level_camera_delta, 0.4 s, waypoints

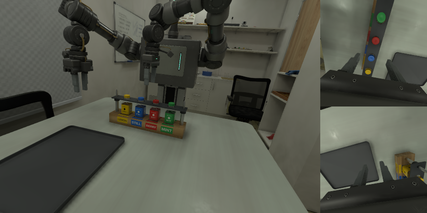R -329 169 640, 0 100 0, 29 0 96, 35. L -38 126 723, 0 100 0, -30 -1 -95, 75. Base. Camera 370, 3 33 94, 100 -9 0

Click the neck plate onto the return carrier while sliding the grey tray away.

done
